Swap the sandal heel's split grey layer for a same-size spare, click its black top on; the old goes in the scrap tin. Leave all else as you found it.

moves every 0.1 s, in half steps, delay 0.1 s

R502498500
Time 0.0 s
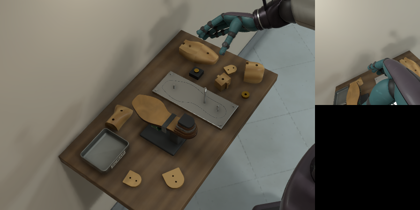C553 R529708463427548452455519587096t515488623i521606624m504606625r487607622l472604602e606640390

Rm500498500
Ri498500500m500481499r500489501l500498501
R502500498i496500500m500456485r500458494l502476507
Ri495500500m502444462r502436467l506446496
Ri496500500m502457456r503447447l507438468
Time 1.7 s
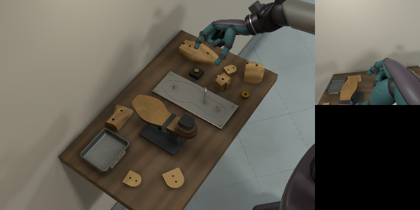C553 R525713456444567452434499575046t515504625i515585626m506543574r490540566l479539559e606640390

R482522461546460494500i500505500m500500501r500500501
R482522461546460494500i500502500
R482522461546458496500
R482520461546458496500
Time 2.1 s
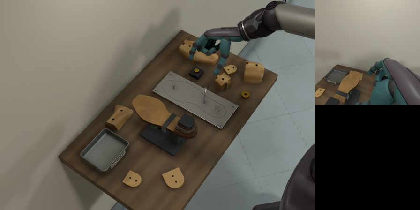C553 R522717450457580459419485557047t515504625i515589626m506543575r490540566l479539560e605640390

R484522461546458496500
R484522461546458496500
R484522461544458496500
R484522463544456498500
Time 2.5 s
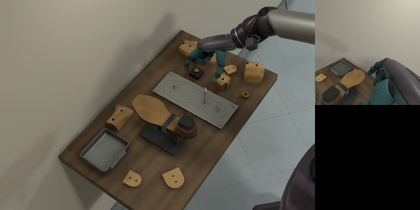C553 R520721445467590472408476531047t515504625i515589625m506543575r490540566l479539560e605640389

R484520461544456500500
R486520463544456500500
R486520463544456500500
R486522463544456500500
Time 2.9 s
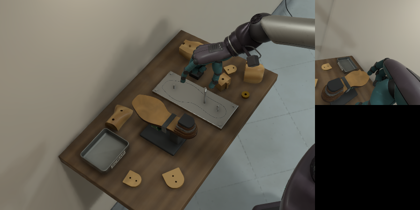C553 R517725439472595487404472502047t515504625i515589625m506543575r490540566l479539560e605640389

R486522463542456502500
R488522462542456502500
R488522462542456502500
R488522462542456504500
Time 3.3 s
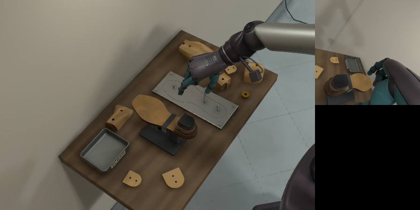C553 R515728434473596504407475472047t515504625i515589625m506543575r490540566l479539560e605640388

R488522462542456504500
R488520462542454504500
R488520464542454504500
R488520464542454506500
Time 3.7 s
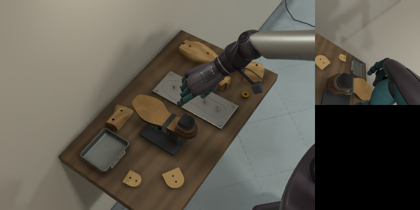C553 R512732429468593519418483446047t515504625i515589625m506543575r490540566l479539560e605640388

R488520464540454506500
R488520464540454508500
R491516470532462507500
hold
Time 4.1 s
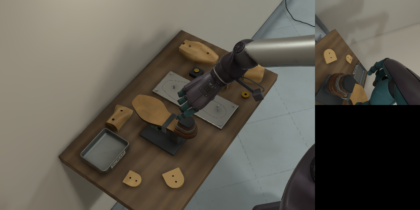C553 R510735424459586530435495424047t515504625i515589625m506543575r490540566l479539560e604640388

hold
hold
hold
hold
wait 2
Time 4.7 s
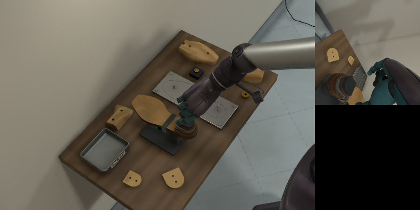C553 R509736422456584532440499420047t515504625i515589625m506543575r490540566l479539560e604640388

hold
R504498500
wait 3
R502502502i500499500
R502516504t500503500i500495500
R502532504502500500500
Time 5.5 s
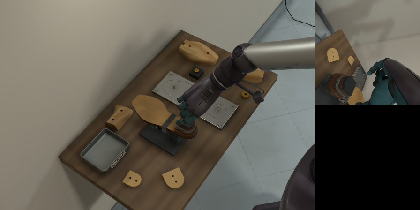C553 R509736422456584532440499420047t515504625i515589625m506543575r490540566l479539560e604640388

R504548504t500503500i500495500
R504554502504500498500t500503500i500495500
R504550502t500503500i500495500
R502540500t500503500i500495500
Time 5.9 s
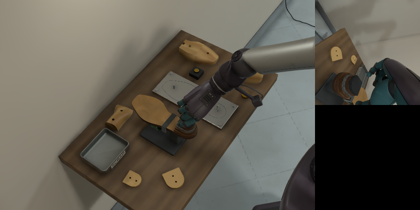C553 R510742423456584533440500420041t515508625i515583625m506543575r490540566l479539560e602641392

Rt500503500i500495500
R502512500t500503500i500495500
Rt500503500i500495500
Rt500504500i500495500
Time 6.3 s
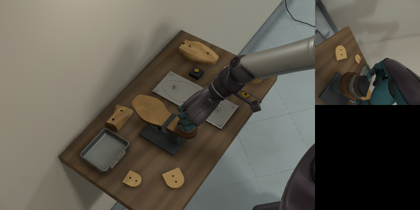C553 R510747423456584533440501420034t515511625i515577625m506543575r490540566l479539560e600641395

Rt500504500i500495500
Rt500504500i500499500
Rt500505500
Rt500505500
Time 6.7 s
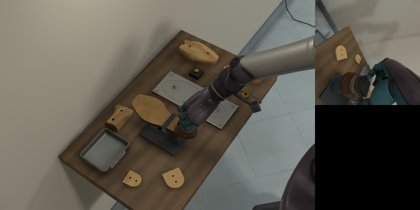C553 R510747423457584533440501420028t515515625i515574626m506543575r490540566l479539560e600641396

Rt500505500
Rt500505500
Rt500505500
Rt500505500
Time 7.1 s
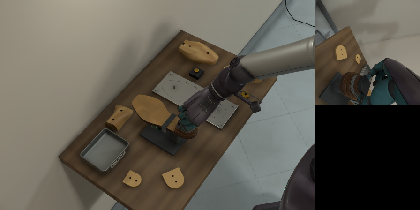C553 R510747423457584533440501420023t515521625i515575626m506543575r490540566l479539560e600641396

Rt500505500
Rt500505499i501493499m500500499
Rt501517495i502481495m500500497r500501498l500500498
Rt502528490i504470490r500500497l500500497
Rt503531488i504467489m500500497
Rt503531488m500500497r500500497l501500497
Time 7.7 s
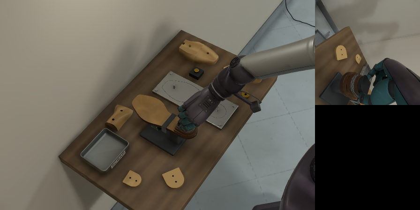C553 R510748423457584534440501420018t515525624i515573625m506543572r490540565l479539558e600642396

Rm500500497r500500497
Rm500500497l501501498
Rm500500497r500500497l500500498
R502494500
R502492502m500500497r500501497l500500498
R502488502
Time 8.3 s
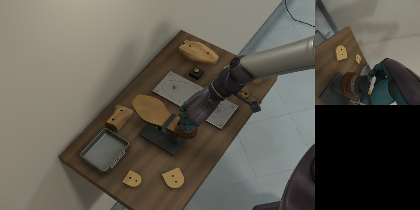C553 R510748423457584533441501420017t515526624i514572625m506543567r490540560l479539554e600642396

R504484502m500500497r500501498l500501498
R504480500
R504482500
R502486500t502530489i506468489m500501499r500501499l500501499
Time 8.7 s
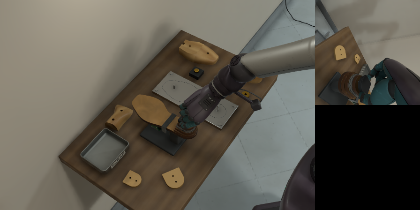C553 R510746423456584534440501420017t516526624i514572625m506543564r490541557l479540552e601641394

hold
hold
Rm500501500r499501499l500501500
hold
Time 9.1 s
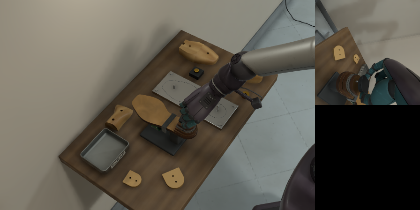C553 R510744423457584534440501420017t513527624i521572626m506544563r490542557l478541551e601641393

Rt508530489r499501499
R504496500
R508486498
R518478497t509530489i498467488r500501500
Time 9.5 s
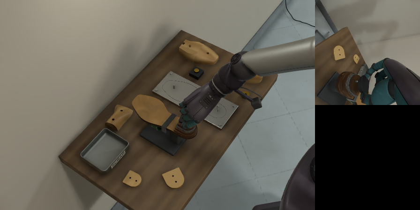C553 R510744423457584533440501420017t513527624i522572626m506545563r489543556l478542551e601641393

R542480494498502502500
R572492491
R598516488498504502500t503531488i505469489
R605532485498504502500
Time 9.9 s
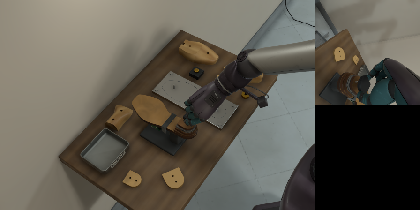C553 R515741423456583533440500420018t520526624i514572625m506545563r490543556l478542551e605640387

R584536488
R552530494t499531488
R526522497
R514520501
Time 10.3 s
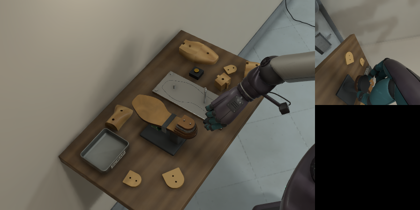C553 R528746421456583534439499421018t521526624i514572625m506545563r490543556l478542551e608640381

R510518502498502500500
R510518502t498531488i506469489
R510518500
R510520500
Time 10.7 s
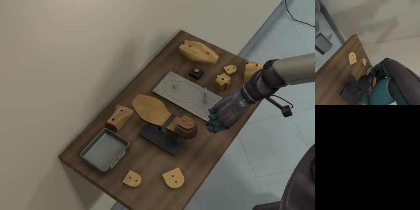C553 R530749421456583533438499421018t520526624i514572625m506545563r490543556l478542551e607640383

R510524500500500498500e507502532
R510522500e520504541
R508516502500500500500t506530489i500468488e534506550
R510518500498500500500e547510562
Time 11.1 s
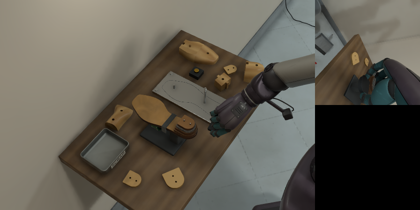C553 R532753420457584533438499422017t513526624i520572626m506545563r490543556l478542551e607640387

R510520500t508530489e557514573
R508516500500500502500e568520577
R504516502502502504500e576530589
R504532504e584550622
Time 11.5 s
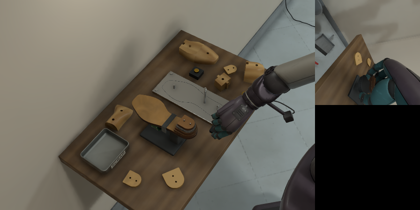C553 R533756420457584532438498422018t515526624i518572626m506545563r490543556l478542551e615642398

R502552506500502504500e587582660
R502568508e584610680
R496582508498502502500e573642687
R492594506498504502500t505531488e556666678
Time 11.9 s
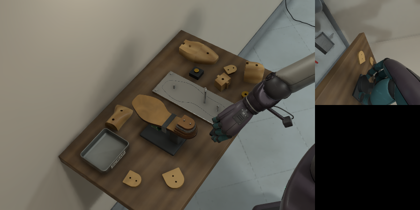C553 R533763421456583533437498422018t516526624i518572626m506545563r490543556l478542551e628652421

R488596507
R488586505
R492570502
R496550498500502500500
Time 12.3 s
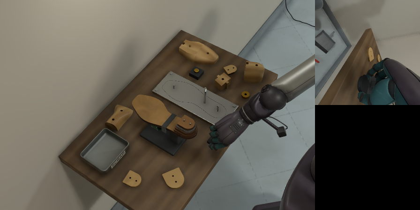C553 R532778423455583533436496423018t518526624i518572626m506545563r490543556l478542551e636677446

R498532498
R500518498
hold
hold
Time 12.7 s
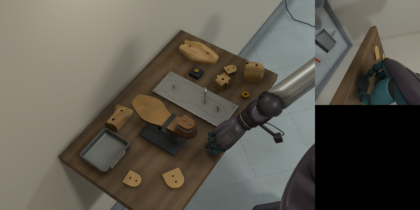C553 R531784423455583533435496424018t517526624i518572626m506545563r490543556l478542551e636688452

hold
hold
R500500500t503516496i500483496
Rt501500500i500499500
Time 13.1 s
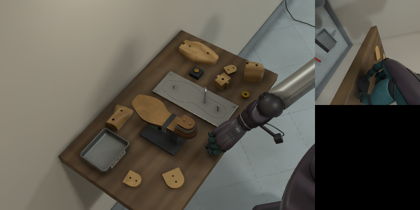C553 R531784423456583534435497424018t516526624i518572626m506545563r490543556l478542551e636688452

Rt500498500i500502500e496494498
R500496500t500496500i501503500
R500484500t500486500i500509500m500499503r500499502l500499501
R500464498t500479500i499516500m500499507r500498505l501498505
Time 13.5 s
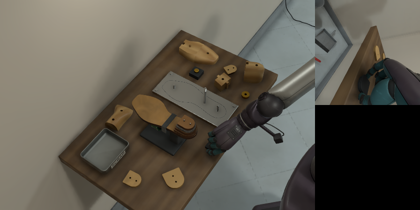C553 R531784423456583534435496424023t516523624i518576626m506545563r490543556l478542551e636687452

R502436498500498500500t499485500i497511500m500498508r500499504l500499503
R502410496t499494500i497503499m500499507r500497504l501498505e502386414
R502388496502496500500m500500505r500498504l501499504e507372386
R498376494
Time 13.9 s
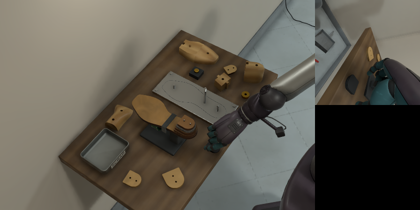C553 R531774423455583533436496424043t515507624i515587626m506543572r490540561l478540556e635676445

R490372494502494498500t500501500
R478372493r500500502l500500502
R458382494500494498500
R438396497500496498500l500500501
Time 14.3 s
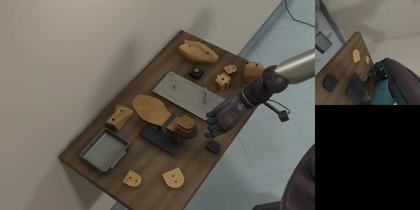C553 R529754423455583533438498422042t515508624i515586625m506544574r490539565l479539559e636656423

R418426500500496498500r500501501
R408454502500496498500
R416482502500496500500
R434496503
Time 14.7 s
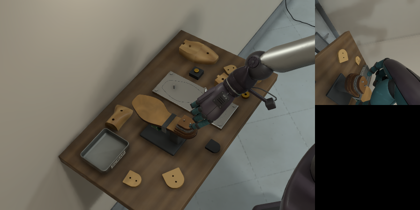C553 R517743423456584532439499421042t515508624i515586625m506544574r490540566l478539560e627649414

R460502502
R480502501
hold
hold
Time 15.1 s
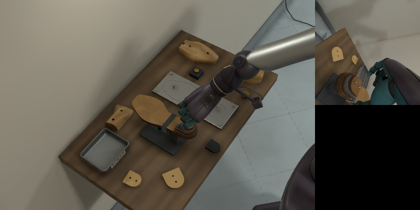C553 R510743423455584532440499420042t515508624i515586625m506544574r490540566l478539560e619649418

hold
hold
R500514500502500498500t500505500i500494500
R500530500504500498500
R500538500
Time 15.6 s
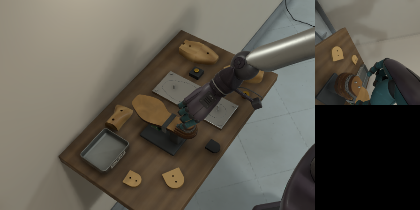C553 R510744423456584532440499420039t515510624i515583625m506544574r490540566l478539560e619649418

R502534500t500504500i500495500
R502522498i500495500
R504512498t500503500i500495500
Rt500504500i500495500
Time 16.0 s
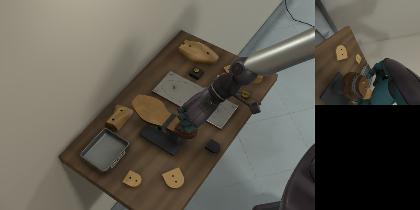C553 R509749423456583533440500420031t515514624i515577625m506544574r490540566l478539560e617652423

Rt500504500i500495500
Rt500504500i500501500
Rt500504500i500501500
Rt500504500
Rt500504500
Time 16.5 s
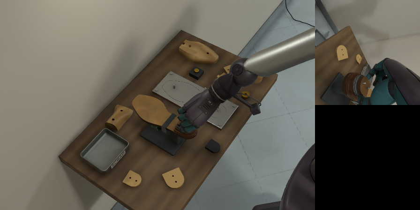C553 R510749423456583533440500420026t515519624i515575625m506544574r490540566l478539560e617652423

Rt500504500
Rt499500500i500499500
Rt500506499i501492499m500500499r500500499l500500499
Rt501512497i502485497m500500497r500500497l501500497
Rt502517496i502482496
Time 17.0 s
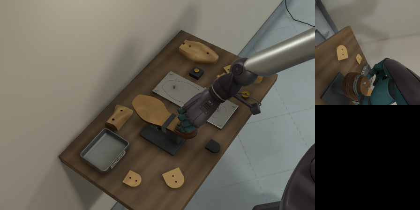C553 R510749423456583533440500420022t515522624i515574625m506544573r490540566l478539559e617652423

Rm500500497r500500497
Rt501517496m500500497r500500497l501500497
R502490500m500500497e497490482
R502480500m500500497r500500497e499486474
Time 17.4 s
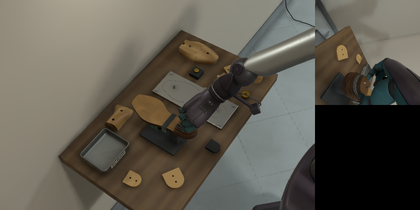C553 R510749423456583533440500420021t515523624i515573625m506544569r490540562l479539556e617652423

R502470500m500500497r500501497l500500498e502482466
R502466498500498500500e507484468
R504460496500496500500m500500497r500501497l500501498
R510456490500494500500
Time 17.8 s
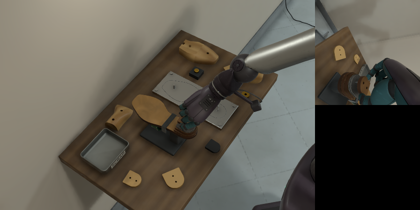C553 R510745423456583533440500420021t515523624i515574625m506544566r490541559l479539553e617649419

R523462469500492500500
R540478448500488500500t502517496m500501498r500501499l500501499
R553510426500484500500
R560544417500482500500
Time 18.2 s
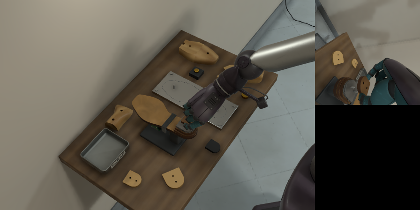C553 R513740418454583531444500417021t515523624i515574625m506544563r490541557l479541552e621647412

R551578426500480500500r499501499l500501499
R533606442500480500500
R514624461500478500500
R501636476500478500500
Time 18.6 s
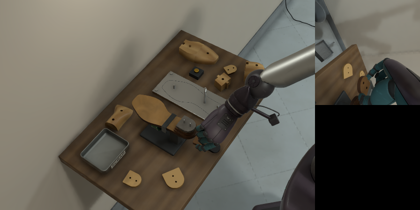C553 R520752407451583526453501412021t515523624i515573625m506545563r490542556l478542551e625651419

R491638488500478500500
R488632495500480498500
R488612499500484498500
R490590500500488498500
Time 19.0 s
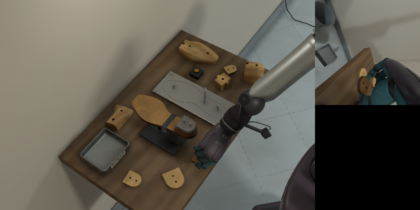C553 R518773405448583520464500407021t515523624i515573625m506545563r490542556l478542551e615667443

R494564500
R500544500
hold
R502510500
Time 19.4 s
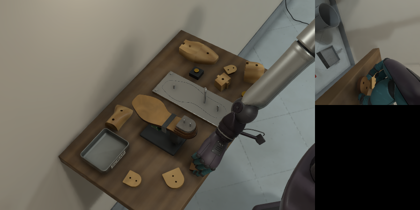C553 R517784405448583518468500405021t515523624i515573625m506545563r490542556l478542551e608679452

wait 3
Rt501508499i501491499
R500498498t501500500i500499500
Rt500498500i500502500
R500496498t500496500i500504500
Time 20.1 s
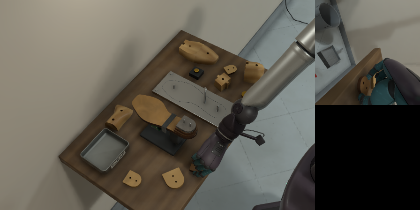C553 R517785405448584518467500405022t515522624i515574625m506545563r490542556l478542551e608680453

R502484500t500488500i500510500m500499503r500499502l500499501
R502466500500502500500t500483500i500515500m500499506r501497503l501497503
R504438498500506502500t500487500i500510500r500498506l500499504
R506412498500512502500m500500506r500499504l500499503
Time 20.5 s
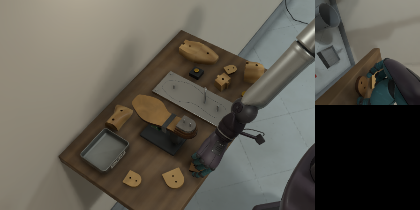C553 R517783405448584518467500406037t515512624i515584625m506544565r490541558l478541552e608678452

R506392500500518500500m500500506r500500503l500501504
R506380504500520500500r500500502l501499504
R500374510500522500500m500500503r500500502l501499504e558398375
R497374518498522500500r500500502e554408367
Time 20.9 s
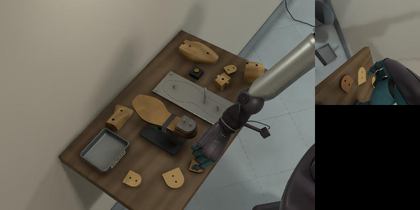C553 R518767405450583522460500408046t515505624i515589625m506543573r490540562l478540557e616664440

R487384533498522500500r500500502e540424374
R478398549498520502500r500500502e521442397
R467430564500520502500e499466440
R461460574500518502500
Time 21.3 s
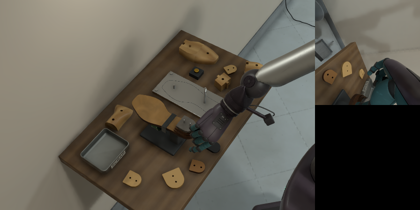C553 R517749410453584528449500414046t515505624i515589625m506544574r490540565l479539559e623651420

R463488568500516500500r500500501
R470502555500512500500
R482506535
hold
